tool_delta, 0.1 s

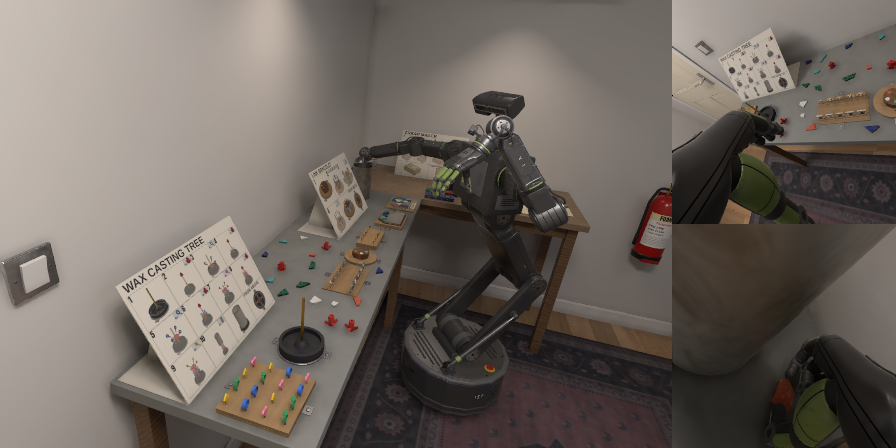R 131 735 2169, -1 100 -1, -79 -1 -62, 19, tips 17 22 107, 17 68 108, 6 44 69, -10 41 61, -21 40 55. L 376 376 1165, -1 100 -1, 97 1 25, 96, tips 15 12 123, 21 -106 124, 4 -106 125, -13 -107 122, -28 -104 102. Base. Camera 736, 3 40 92, 100 -7 0

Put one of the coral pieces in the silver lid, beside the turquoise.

R500500495500500500497t500502499i501496499m500500500r500501500l500500500 L500500500 B500500500
